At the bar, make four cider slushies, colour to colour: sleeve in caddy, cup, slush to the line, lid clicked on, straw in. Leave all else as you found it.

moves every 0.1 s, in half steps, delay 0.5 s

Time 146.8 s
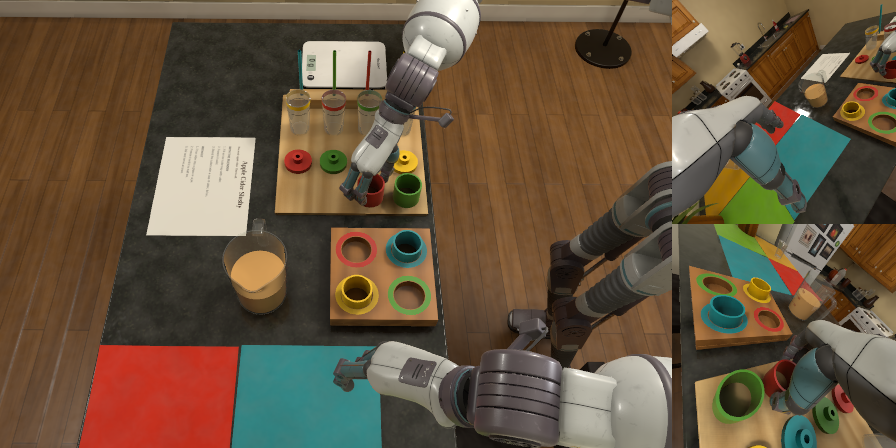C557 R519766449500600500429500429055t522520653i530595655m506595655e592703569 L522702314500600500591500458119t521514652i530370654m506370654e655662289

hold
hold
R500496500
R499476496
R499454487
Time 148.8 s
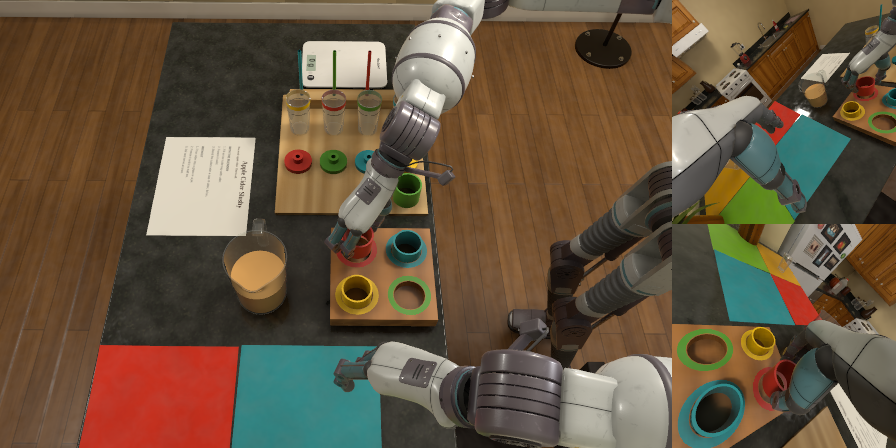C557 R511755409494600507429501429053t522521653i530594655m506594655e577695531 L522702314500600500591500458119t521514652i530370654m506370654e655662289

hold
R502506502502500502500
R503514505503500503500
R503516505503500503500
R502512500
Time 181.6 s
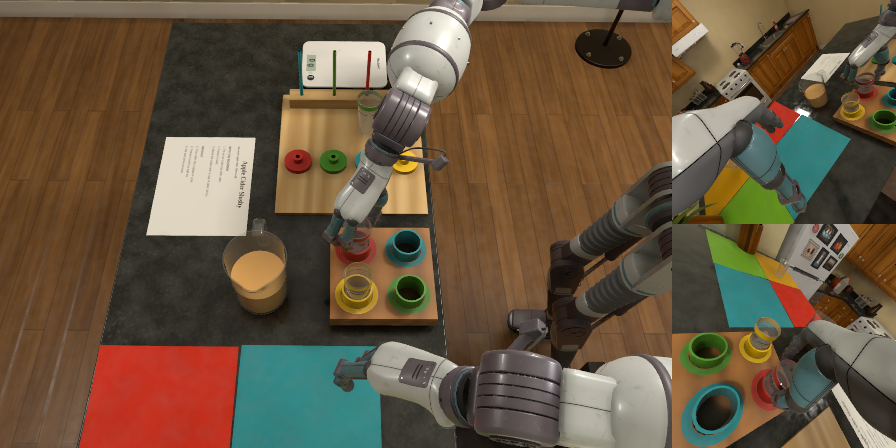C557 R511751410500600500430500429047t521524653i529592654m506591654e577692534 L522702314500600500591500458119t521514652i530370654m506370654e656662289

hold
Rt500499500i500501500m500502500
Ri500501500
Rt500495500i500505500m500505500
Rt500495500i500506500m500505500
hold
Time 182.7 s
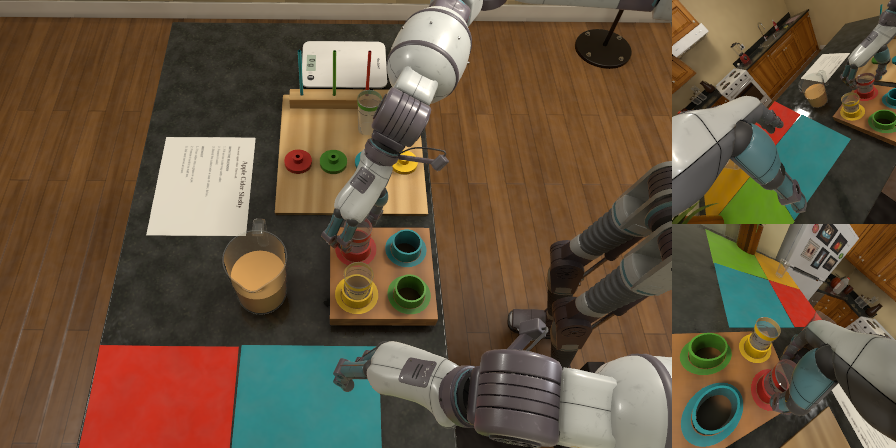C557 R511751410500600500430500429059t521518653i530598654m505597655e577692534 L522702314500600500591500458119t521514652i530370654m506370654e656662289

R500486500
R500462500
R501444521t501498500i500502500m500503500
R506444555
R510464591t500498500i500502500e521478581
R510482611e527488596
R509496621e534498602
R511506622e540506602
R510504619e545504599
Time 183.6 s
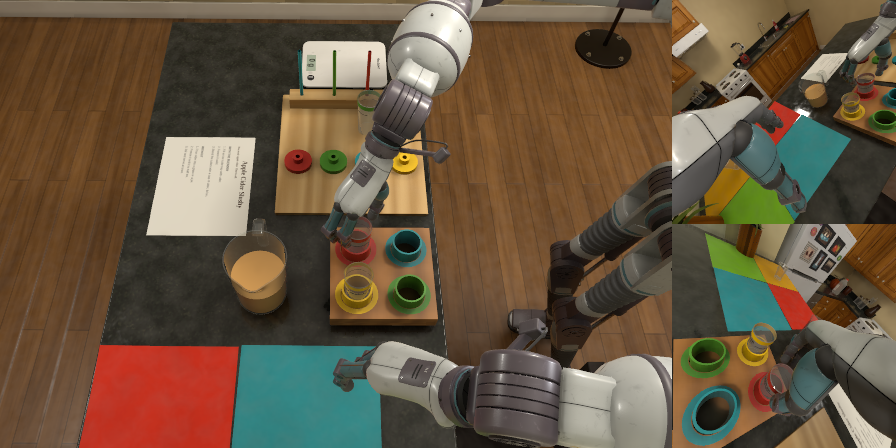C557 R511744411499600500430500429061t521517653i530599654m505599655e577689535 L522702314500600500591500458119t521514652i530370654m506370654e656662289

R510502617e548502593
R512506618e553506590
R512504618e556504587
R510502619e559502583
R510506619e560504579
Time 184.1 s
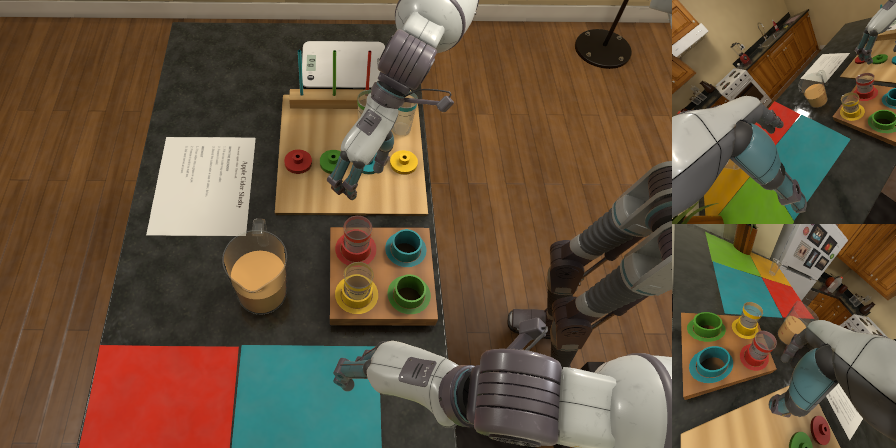C557 R514740438499600500430499429065t521515653i530601654m505601655e585687559 L522702315500600500591500458119t521514652i530370654m506370654e655662289

R510506619e563504574
R510504617e566502570
R509502603e558502558
R508504580e546504543
R503502550e529502527
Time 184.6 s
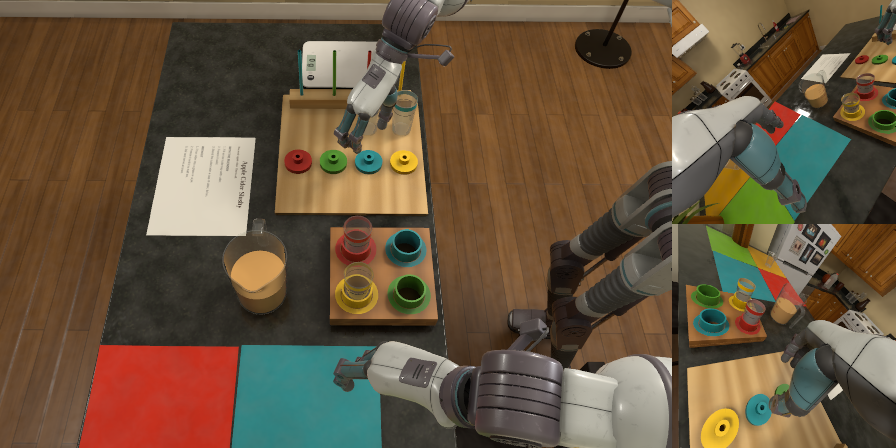C557 R516741468499600500430499429065t521515653i530601654m505601655e599688582 L522702314500600500591500458119t521514652i530370654m506370654e656662289

R499498522
hold
hold
R500500498
hold
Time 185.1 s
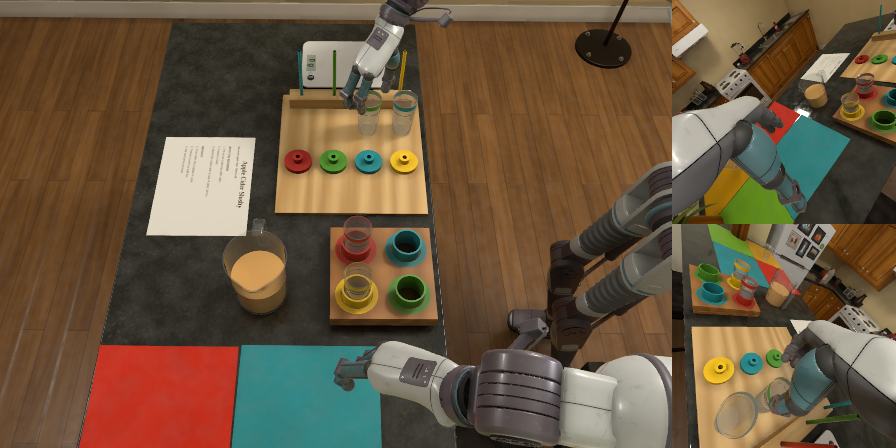C557 R519742495499600500430499429065t521515653i530601654m505601655e614689599 L522702315500600500591500458119t521514652i530370654m506370654e655662289

R500502500t500502500i500498500m500498500
R498512500t500503500m501499500
R496526499t500507500i500496500m501498500
R496538499t500501500i500500501m500499500
R496540501t500503500i500498500m500498500
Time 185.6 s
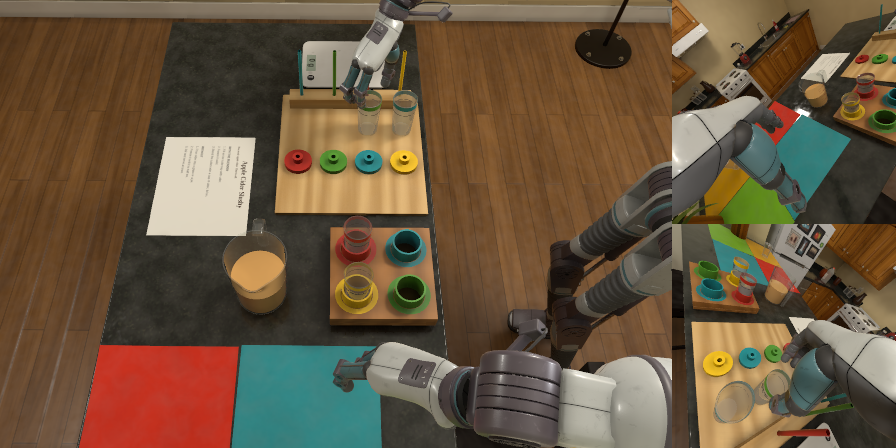C557 R519742498500600500430500429065t521515653i530601654m505601655e616689600 L522702314500600500591500458119t521514652i530370654m506370654e655662289

R498538502t500499500i500499500
R500530500t500499500i500499500
R502518500
R500506500
hold
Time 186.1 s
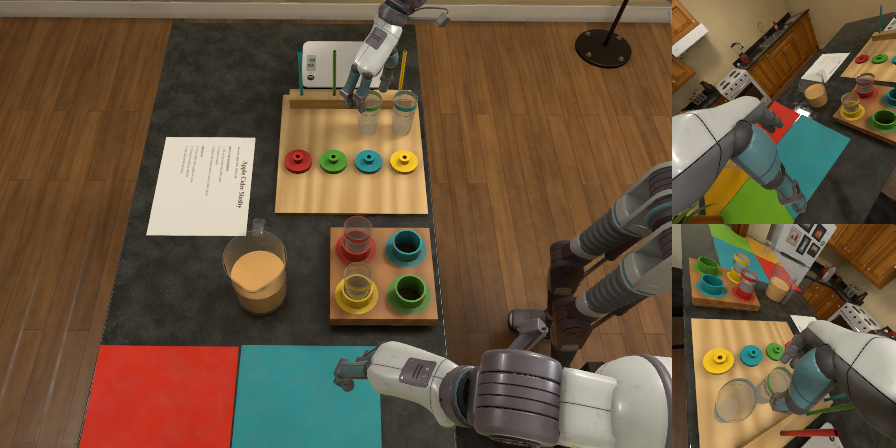C557 R519746498500600500430500429058t521520653i530598655m506599655e615691600 L522702314500600500591500458119t521514652i530370654m506370654e655662289

Rt500502500i500498500m500498500
Rt500505500i500494500m500495500
Rm500495500
R500498500t500504500i500494500m500495500
Rt500499500m500496500
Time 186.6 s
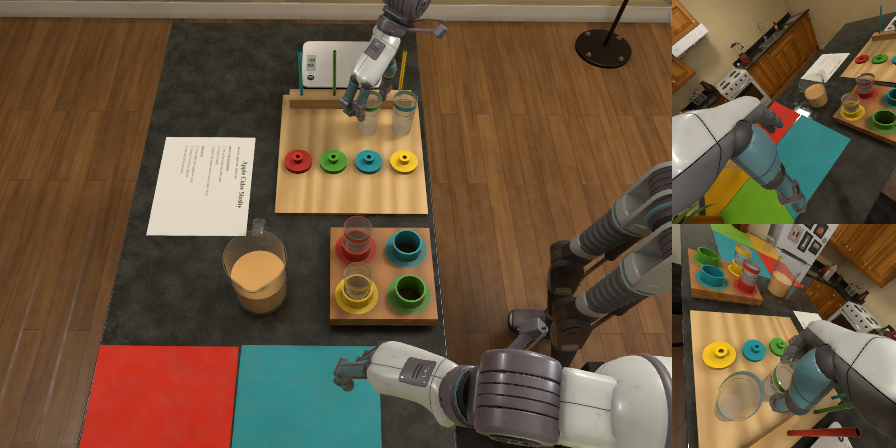C557 R519753498500600500430500429059t521519653i530598655m506598655e616694599 L522702314500600500591500458119t521514652i530370654m506370654e655662289

Rt500503499i500497499m500500499
Rt501507499i500496499m500500499
Rt501511499i500495499m500499500
Ri500494499m500498500
Ri500493499m500497500
Rt500509499i500492499m500496499
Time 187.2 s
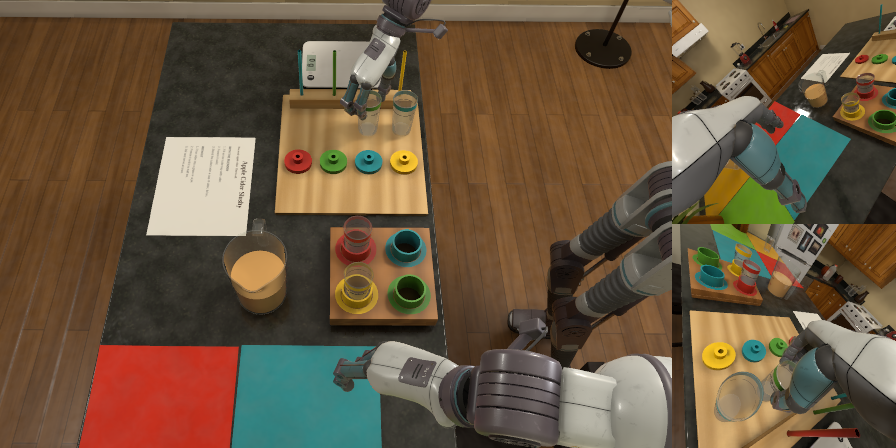C557 R519753498500600500430500429049t521522654i530591655m506592655e615694599 L522702314500600500591500458119t521514652i530370654m506370654e655662289

hold
R500496500
R500476500e502484502
R501452496e500474502
R505424479e491464494
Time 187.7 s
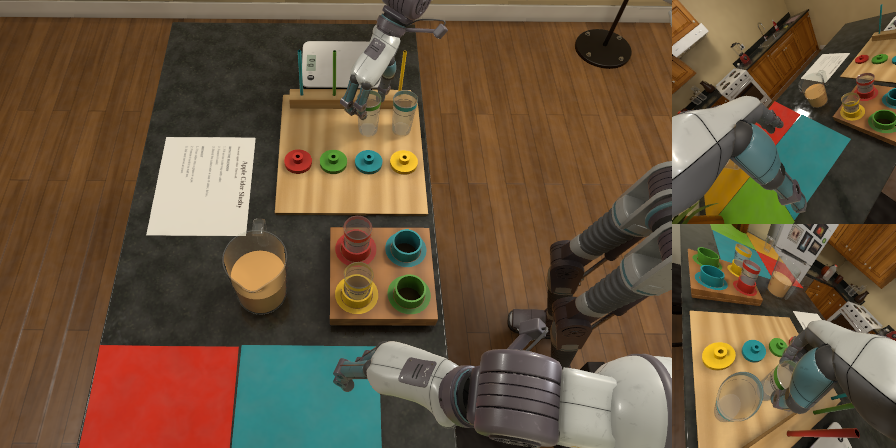C557 R519753498500600500430500429047t522524653i530591655m506592654e615694599 L522702314500600500591500458119t521514652i530370654m506370654e655662289

R510418455e479464483
R513432425e464468469
R516462403e454478457
R519488389e447490447
R518492387e447492443
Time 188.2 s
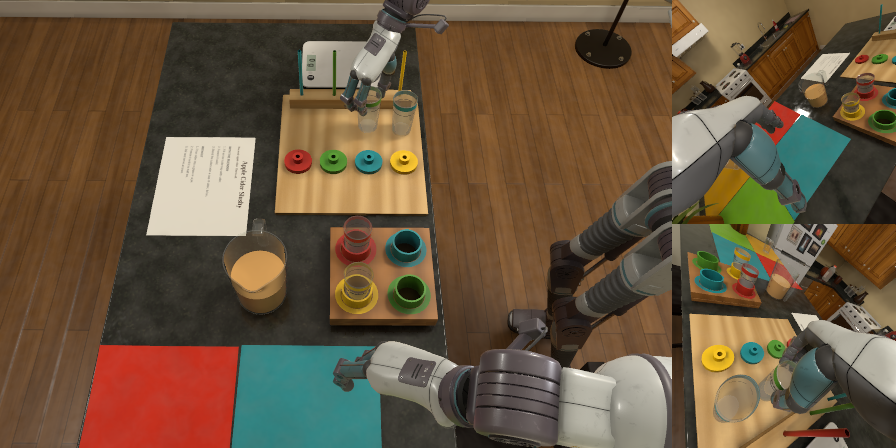C557 R519748498499600500430500429047t521523653i530590655m506591654e615691600 L522702315500600500591500458119t521514652i530370654m506370654e656662289

R520500386e447494437
R520500386e446496432
R520498386e449494429
R520502386e449498425
R518500385e452496421
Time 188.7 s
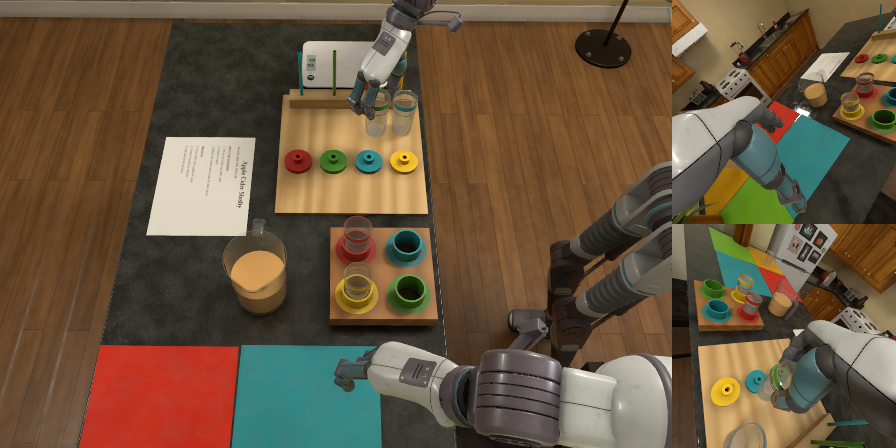C557 R522734479500600500430500429047t521523653i530590655m506591654e606685591 L522702314500600500591500458119t521514652i530370654m506370654e655662289

R518500387e453496418
R520500388e456496414
R520498388e459498411
R520498386e464496408
R520500386e466496404
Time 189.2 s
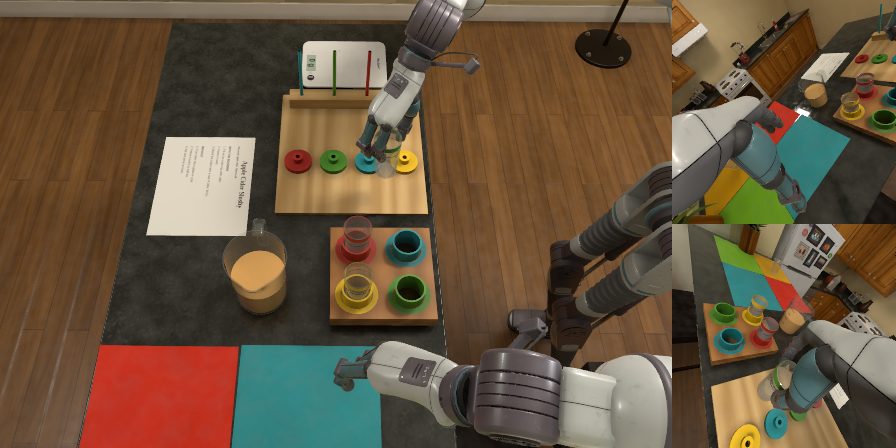C557 R527734450500600500430500429047t521523653i530590655m506591654e592683573 L522702315500600500591500458119t521514652i530370654m506370654e655662289

R520500386e471498401
R520502386t502510499e476500400
R518500387e480498399
R516500393e483498402
R516502413e489500422
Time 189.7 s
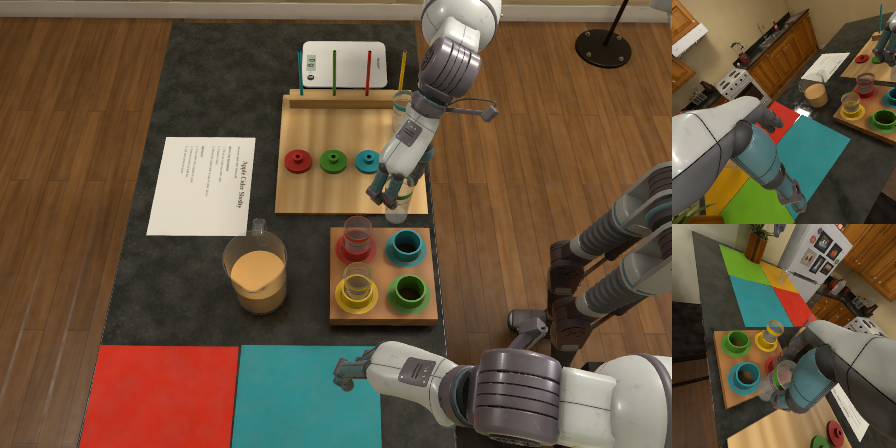C557 R531734421500600500430500429047t521523653i530590655m506591654e581682551 L522702314500600500591500458119t521514652i530370654m506370654e655662289

R512506439e494502445
R505504470t500509499i499493499
hold
Ri500494499
Ri500494499m500498500
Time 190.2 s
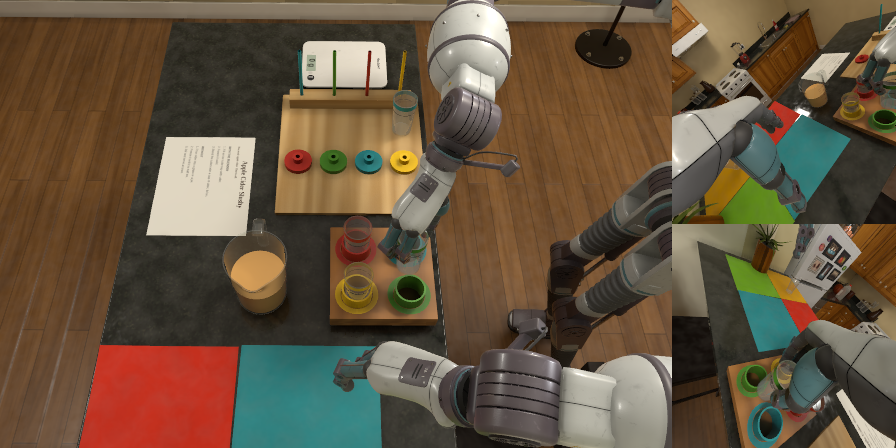C557 R536734392500600501430500429047t522523654i530590655m506591654e575681525 L522702314500600500591500458119t521514652i530370654m506370654e655662289

R500502500t500508499
R500512500502500502500m500498499
R498524500503500503500
R498536500
R498542500
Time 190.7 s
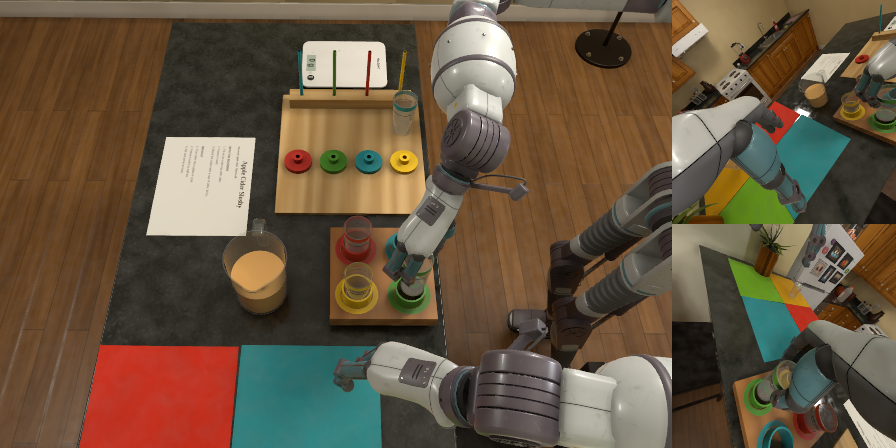C557 R537735384500600500430500429047t522523654i530591655m506591654e574682517 L522702314500600500591500458119t521514652i530370654m506370654e655662289

R500546500t500509499
R500544500i500493499e500518498
R500540502
R500532500
R500520500
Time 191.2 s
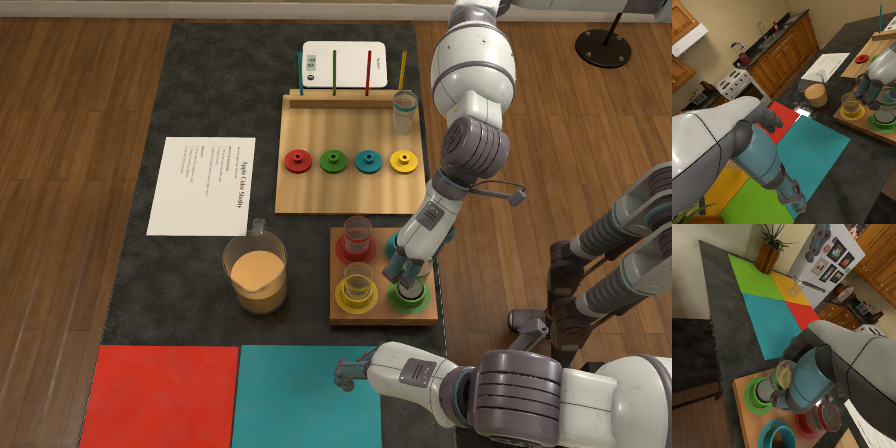C557 R537739384498600502430500429047t522523654i530591655m506591654e574684516 L522702314500600500591500458119t521514652i530370654m506370654e655662289

hold
hold
hold
Rt500507499i500495499
Rt500502500i500498500m500499500
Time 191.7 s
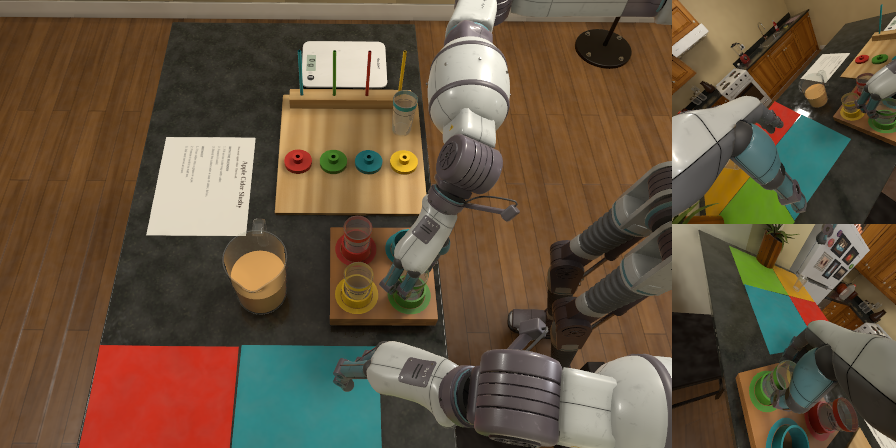C557 R537750384498600502430500429047t522523654i530590655m506591654e574689516 L522702314500600500591500458119t521514652i530370654m506370654e655662289

Rt500499500i500501500m500501500
R500498500
Rt500499500i500501500m500501500
Ri500501500m500501500
Rt500497500i500503500m500503500
Rt500494500i500507500m500507500
Rt500496499m500506500
Rm500503500
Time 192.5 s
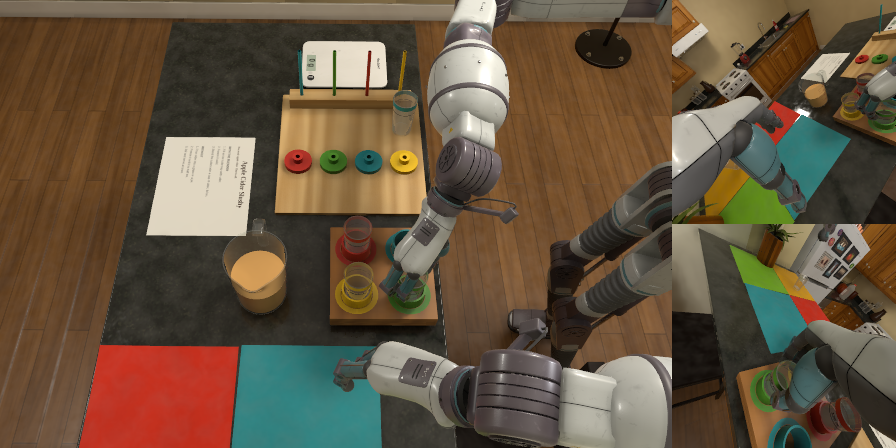C557 R536750384498600502430500429050t521521654i530592655m506592654e574690516 L522702314500600500591500458119t521514652i530370654m506370654e655662289

hold
hold
hold
hold
R500496500
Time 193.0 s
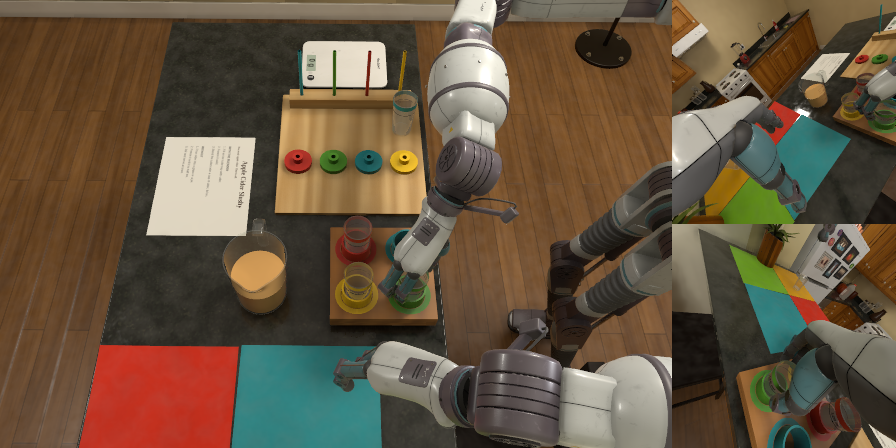C557 R536750384498600502430500429061t521517653i530599655m506599654e574690516 L522702314500600500591500458119t521514652i530370654m506370654e655662289

R500478500
R501458506t500499500i500501499m500502500
R501444531t500498500i500502499m500503500
R502446562i500502500e505466559
R499468592e511476587
R500488607e516492600
R501504613e521504605
R501504613e525504606
R499502611e532502604
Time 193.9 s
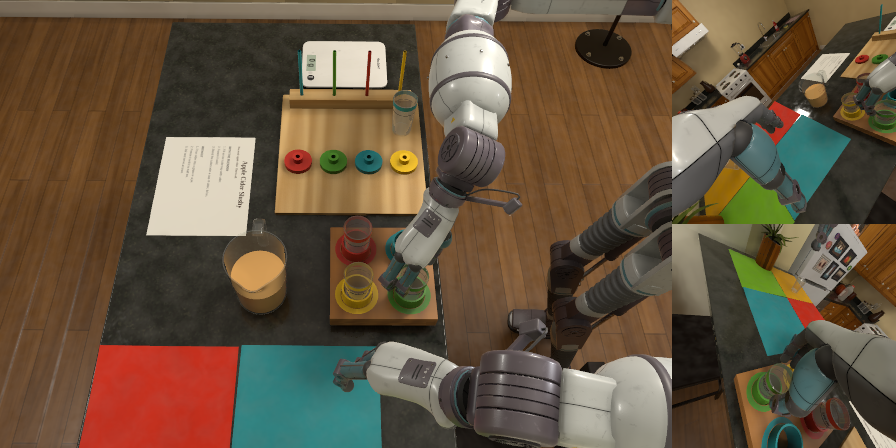C557 R537743386498600502430500429063t521516653i530600654m506600654e574686519 L522702314500600500591500458119t521514652i530370654m506370654e655662289

R502502609500500498500e536502603
R502500609e541500600
R501502613e545502599
R501502613e550502596
R501504611e555502593
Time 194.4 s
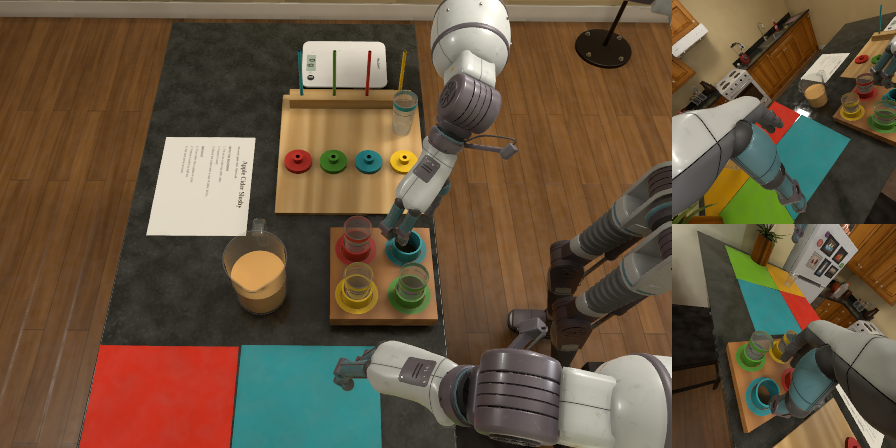C557 R537740412498600501430499429066t521515653i530601655m506601654e579684544 L522702315500600500591500458119t521514652i530370654m506370654e656662289

R502504609498500498500e558502589
R501502611e562502586
R499502611e563502582
R499500611e567498577
R501504611e567500573
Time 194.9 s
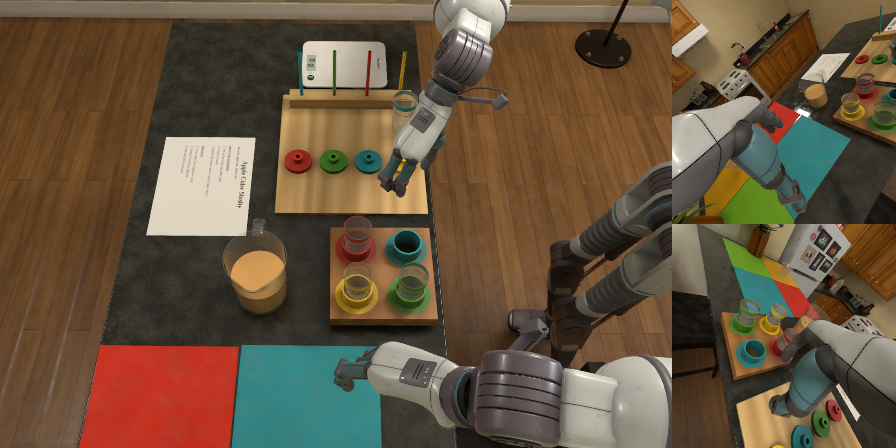C557 R538740440498600501430499429066t521515653i530601655m506601654e590685569 L522702314500600500591500458119t521514652i530370654m506370654e656662289

R501504611e570500569
R502504609500502498500e572502564
R501502605e569500557
R499500584e556500543
R501504560500500498500e539500527
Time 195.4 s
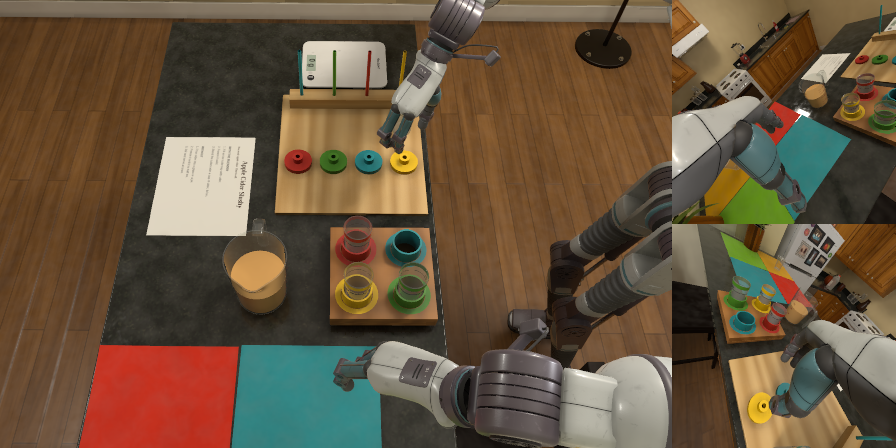C557 R538741468499600500430499429066t521515653i530601655m506601654e606685591 L522702314500600500591500458119t521514652i530370654m506370654e656662289

R499502531
hold
hold
hold
hold
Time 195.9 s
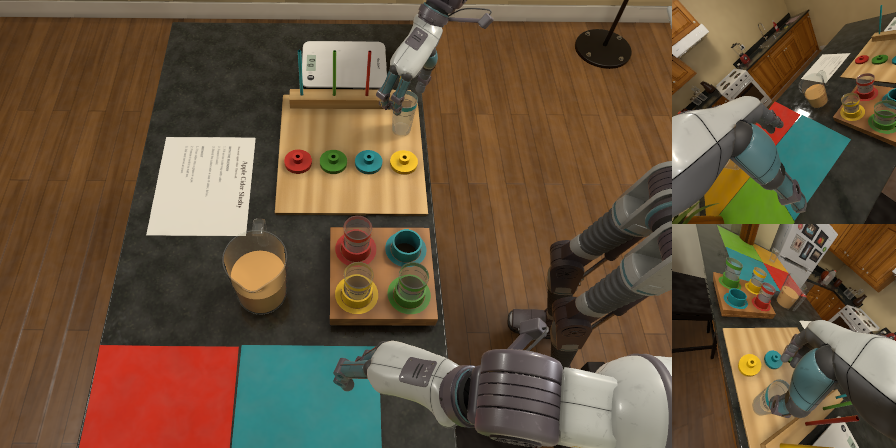C557 R539741495499600500429499429066t521515653i530601655m506601654e624685607 L522702315500600500591500458119t521514652i530370654m506370654e655662289

hold
hold
R500498500
hold
hold
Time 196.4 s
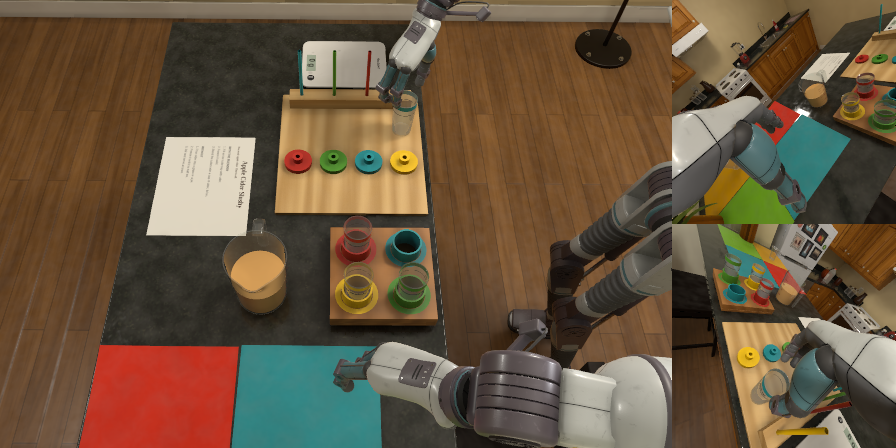C557 R539742499500600500429500429066t521515653i530601655m506601654e627685608 L522702314500600500591500458119t521514652i530370654m506370654e656662289

hold
R502514500t500503501i500498500m500499501
R502528498t500502501i500499500m500500501
R502540498t500505500i500497500m500499500
R500540500t500501500i500499500m500498500
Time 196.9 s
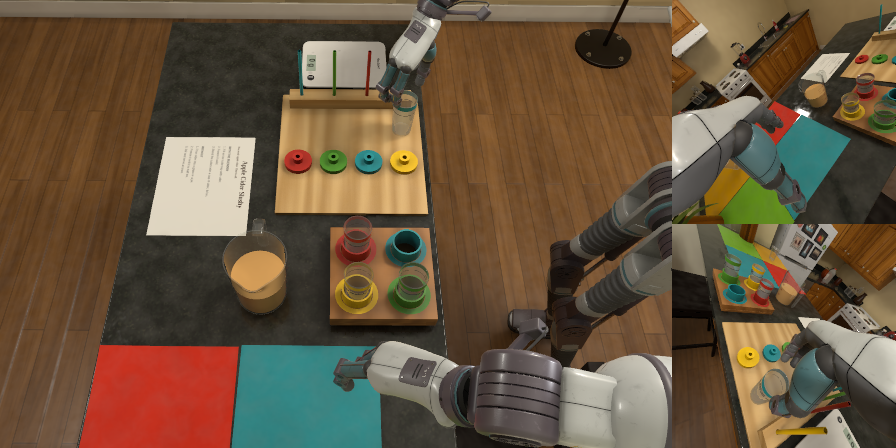C557 R539741499500600500429500429066t521515653i530601655m506601654e627685608 L522702314500600500591500458119t521514652i530370654m506370654e656662289

R500538500t500501500i500499500m500499500
R500530500t500504500i500497500m500497500
R500518500t500500499i500499500m500499500
Rt500499500m500498500
hold
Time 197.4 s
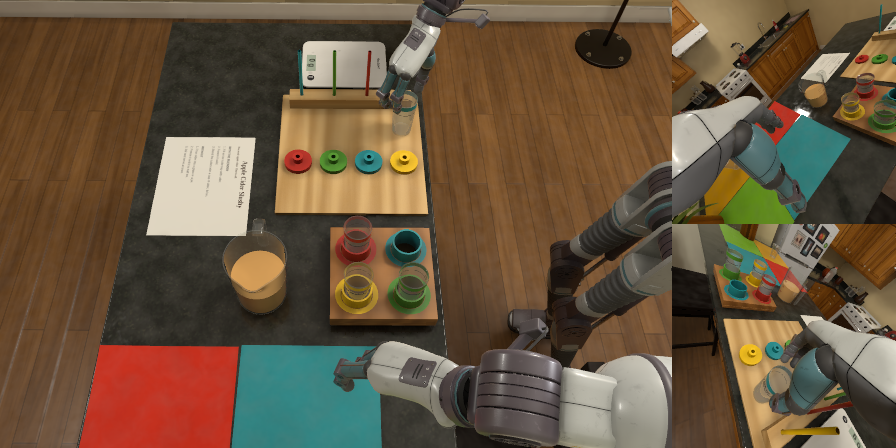C557 R539747499500600500429500429061t521518653i530599655m506601655e626687608 L522702314500600500591500458119t521514652i530370654m506370654e656662289

R500500500t500501501i500498500m500498500
Rt500505500i500495500m500495500
Ri500495500m500495500
Rt500505500i500494500m500495500
R500498500t500504500m500496500
Rt500502500i500498500m500499500
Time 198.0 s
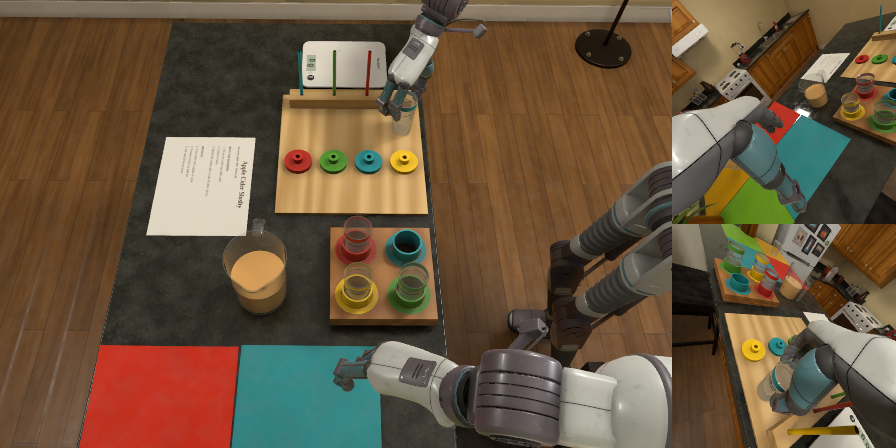C557 R539752499500600500429500429059t521518653i530598655m506598655e627690608 L522702314500600500591500458119t521514652i530370654m506370654e656662289

Rt500506499i500496499m500499499
Rt501509498i500494499m500499499
Rm500498499
Rt501510499i499493499m500496500
hold
Rm500496499
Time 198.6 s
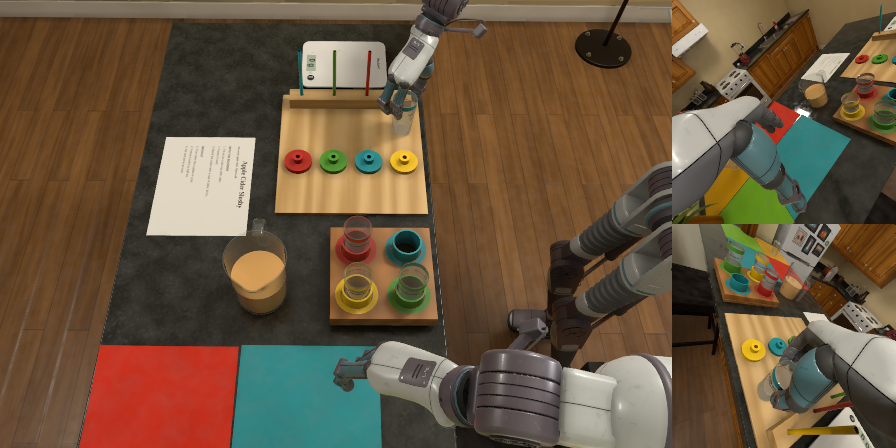C557 R539752499500600500429500429049t521522654i530592655m506591655e627690608 L522702314500600500591500458119t521514652i530370654m506370654e656662289

R500496500
R499476496
R499454485e491476496
R501444451e468472478
R501452416e444476458
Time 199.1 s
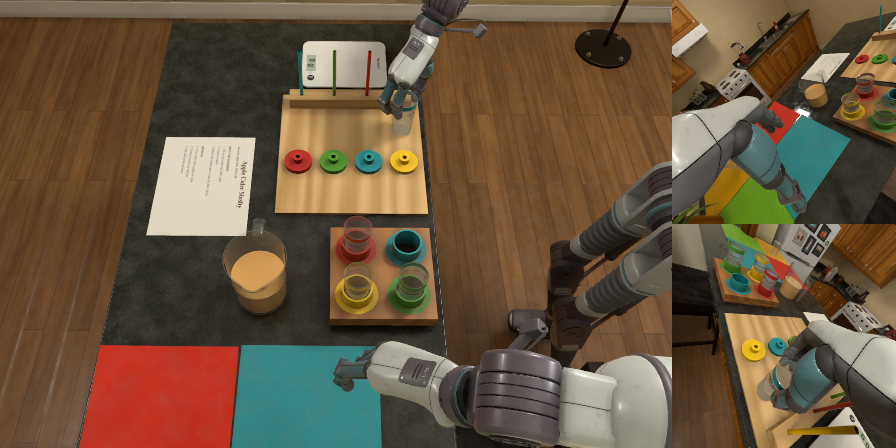C557 R539752499500600500429500429047t521524653i530592655m506591655e627690608 L522702314500600500591500458119t521514652i530370654m506370654e656662289

R499466389e425486442
R496480382e421490433
R497486380e420492426
R497484380e426490421
R499484381e429492416
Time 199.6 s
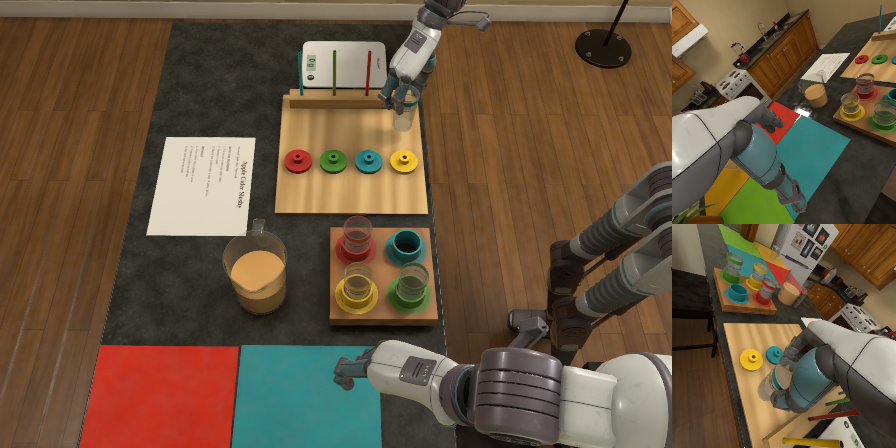C557 R539744493500600500429500429047t522524653i530591655m506590654e624687607 L522702315500600500591500458119t521514652i530370654m506370654e655662289

R500484383e432492413
R500486383e435492409
R499488381e439492406
R497484380e445488401
R499484381t500510499i500493499m500498500e449490398
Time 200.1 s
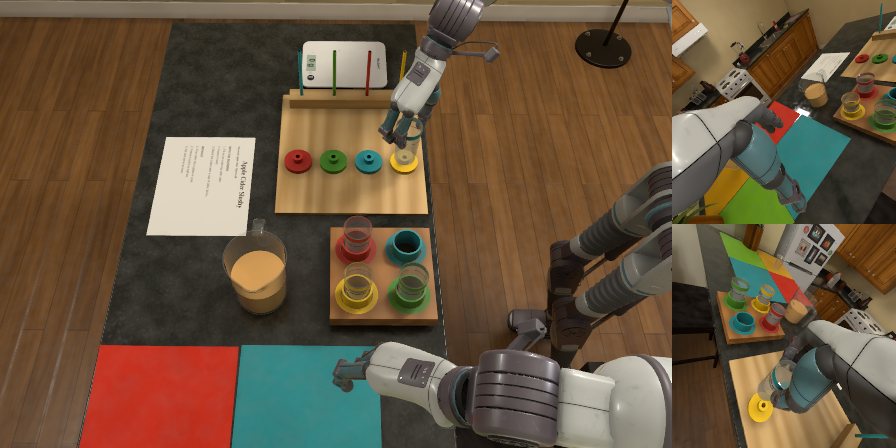C557 R538739466500600500429500429047t522524653i530591655m506590654e604684589 L522702314500600500591500458119t521514652i530370654m506370654e655662289

R500486383e454492397
R499486389e459492400
R497498413e473496422
R499512442t500508498i500494499
R499512475
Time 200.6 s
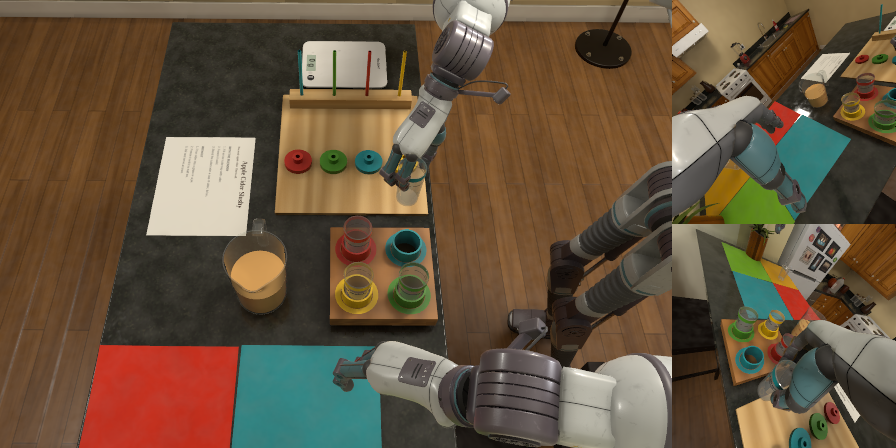C557 R537734432500600500429500429047t522524653i530591655m506590654e588681565 L522702314500600500591500458119t521514652i530370654m506370654e656662289

hold
R499500504t500509499
Rt500510499i500493499
R500502500
R500512500500500502500
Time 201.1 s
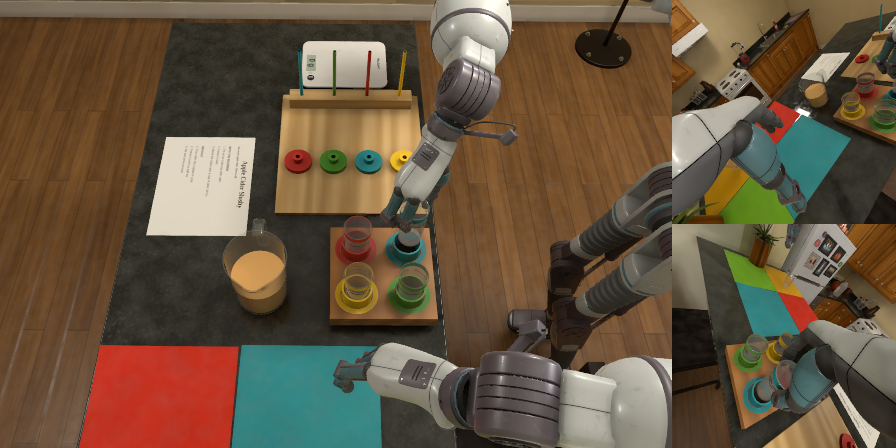C557 R537734410500600501429500429047t521524653i530592655m505591655e579680543 L522702314500600500591500458119t521514652i530370654m506370654e655662289

R498524502502500502500
R500538502
R500542502
R500548500
R498546500e500520500
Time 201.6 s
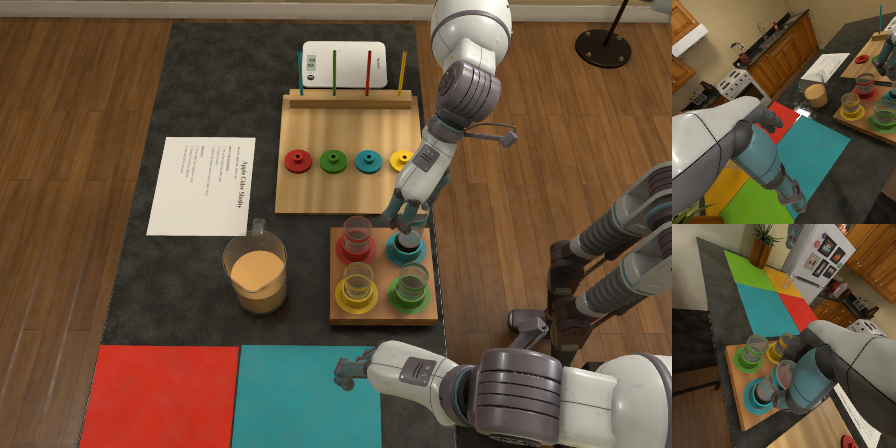C557 R537735410499600500429500429047t521524653i530591655m505591655e579681542 L522702314500600500591500458119t521514652i530370654m506370654e656662289

R500542500
R500532500
R500520500
hold
hold
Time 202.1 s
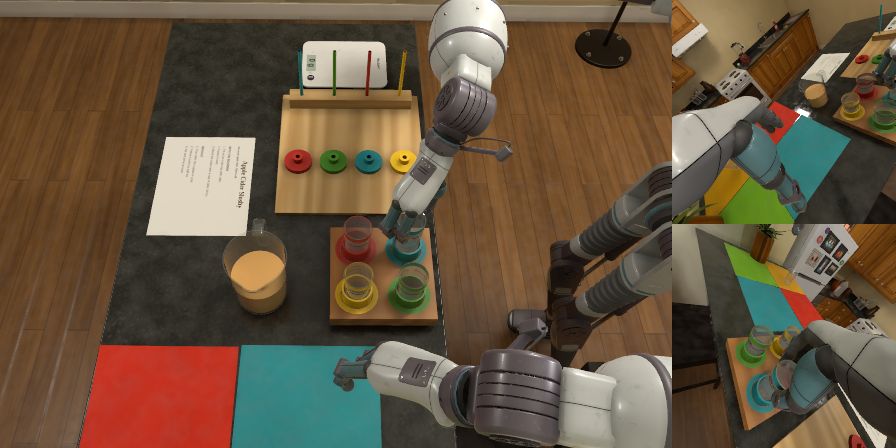C557 R536745410499600501429499429047t521524653i530591655m505591655e579686542 L522702315500600500591500458119t521514652i530370654m506370654e655662289

hold
Rt501507499i500495499
Rt500502500i500498500m500499500
Rt500499500i500501500m500501500
hold
Ri500501500m500501500
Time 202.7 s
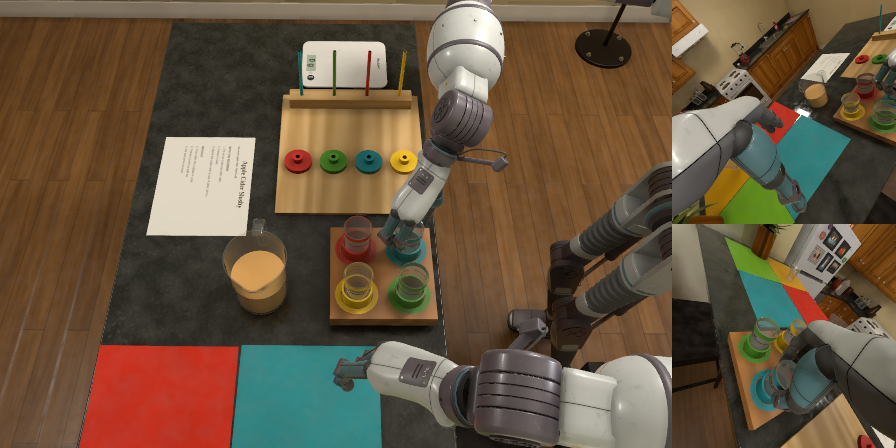C557 R536751410498600501429499429047t521524653i530591655m505591655e579689542 L522702314500600500591500458119t521514652i530370654m506370654e656662289

Rt500499500i500501500m500501500
Rt500497500i500503500m500503500
Rt500493500i500506500m500507500
Rt501495500
Rt501498500
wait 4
R500496500t500499500i499501500m500501500
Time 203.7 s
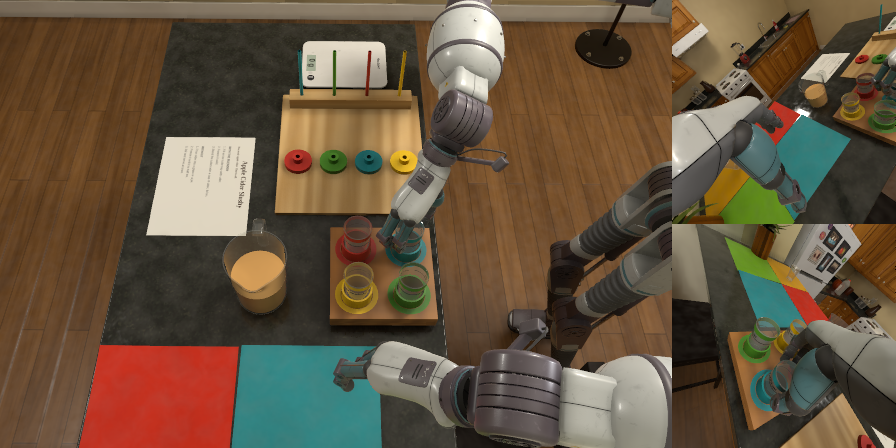C557 R536751410499600501429499429059t520518653i530597655m505597655e579689542 L522702314500600500591500458119t521514652i530370654m506370654e655662289

R500474500t500495500i499504500m500504500
R500448500t500492500i500508500m500508500
R500416500t500490500i500510500m501510500e500450502
R502396500t500489500i500511500m501511500e500436500
R502386500t500489500i500511500m500511500e500432498
R502390498t500488500i500511500m500511500e503438497
R500410498t500489500i500511500m500511500
R500432500t500489499i500510499m500511499
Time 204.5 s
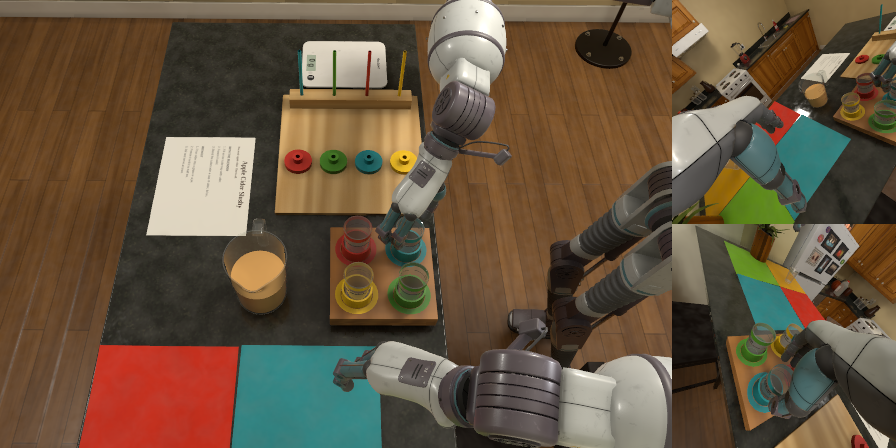C557 R536744410498600501429499429073t521511653i530605655m505605655e579687542 L522702314500600500591500458119t521514652i530370654m506370654e655662289

R500466502
hold
Rm500501500
hold
hold
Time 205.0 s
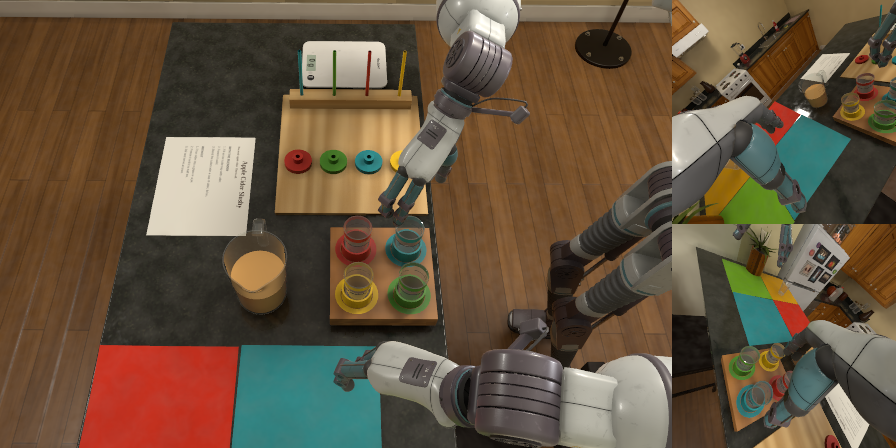C557 R537718410498600501429499429109t521493653i530624655m506622655e579672542 L522702314500600500591500458119t521514652i530370654m506370654e656662289

hold
R498500498
R495500497498502502500
R485500494494506501500
R474500490489510502500e498502498
R460498485485516501500e499500496
R449496482481520502500e497504495
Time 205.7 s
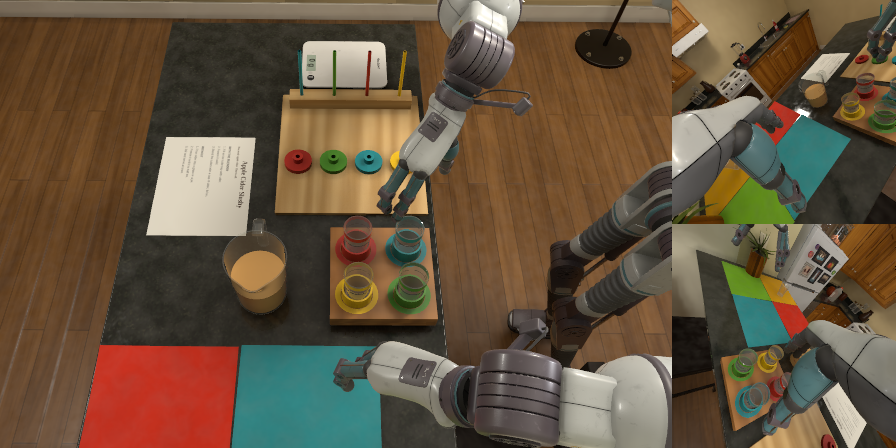C557 R537715410499600501429499429119t521488652i530627654m506628654e579670542 L522702314500600500591500458119t521514652i530370654m506370654e656662289

R437494479475524502500e497512495
R429496478471526502500e497516495
R421492478467528503500e497516495
R415490478462530504500e497518493
R410490481458530503500e497522493
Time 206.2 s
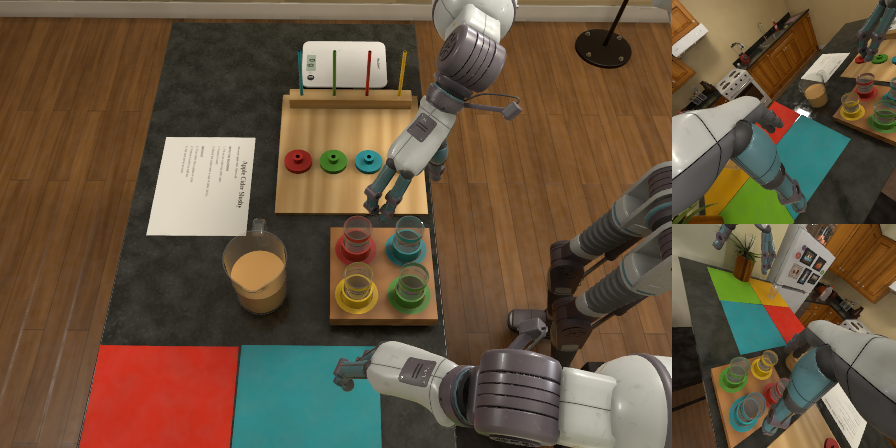C557 R531715408498600494425495435119t521488652i530627654m506628654e579670541 L522702315500600500591500458119t521514652i530370654m506370654e655662289

R406486483456528502500e497522493
R405486486454526502500e496524491
R406490491452526501500e496528491
R409486496452522501500e498528491
R414488499452518501500e498530491
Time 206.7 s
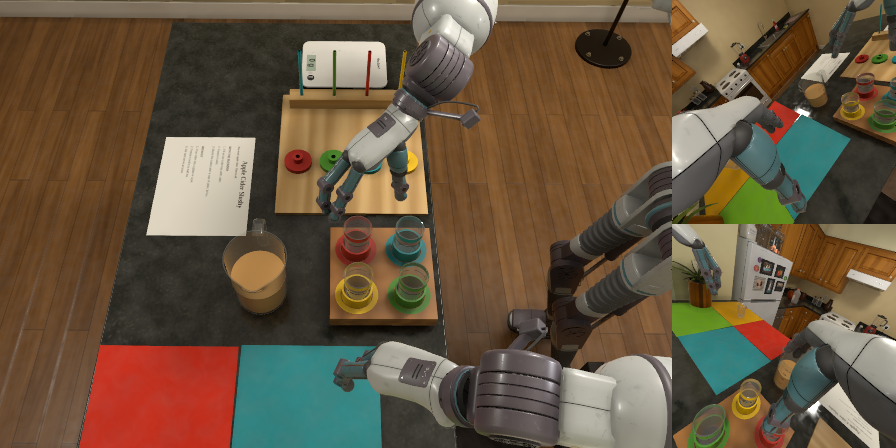C557 R513713402492595470412480457119t521488652i530627654m506628654e578674539 L522702314500600500591500458119t521514652i530370654m506370654e655662289

R421494503453514500500e496532489
R429498506453510498500e496534489
R435498508456508496500e498532489
R444506510460504495500e498532489
R454516512463500492500e498536489
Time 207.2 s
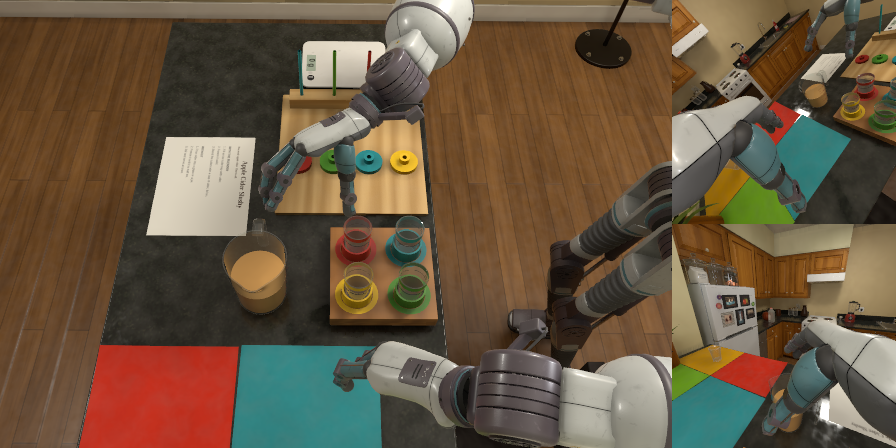C557 R486708398481575437406468491119t521488652i530627654m506628654e577678537 L522702314500600500591500458119t521514652i530370654m506370654e656662289

R460518513467496490500e498534489
R468520513472494489500e500530490
R474528515474494488500e500530490
R480530514479494485500
R482532514483492484500
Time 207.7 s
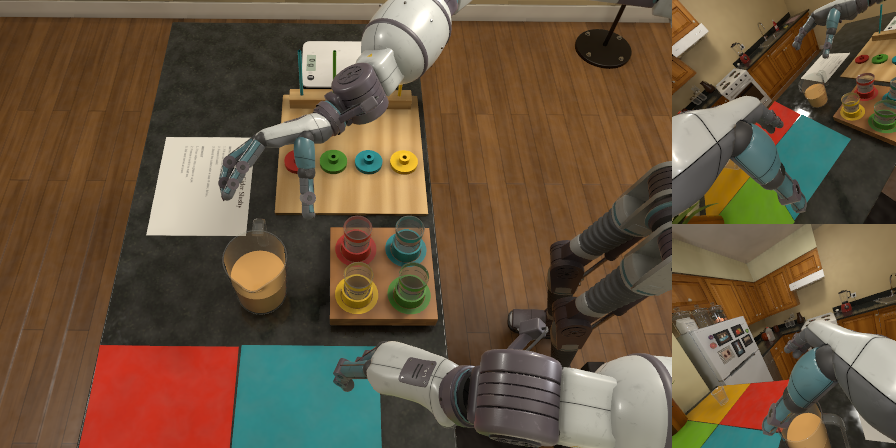C557 R470707399478548415404472508119t521488652i530627654m506628654e576684534 L522702314500600500591500458119t521514652i530370654m506370654e656662289

R487532513485492484500
R489532514487494485500
R493528513491494486500e501516496
R495524511494494488500
R498524508496496491500
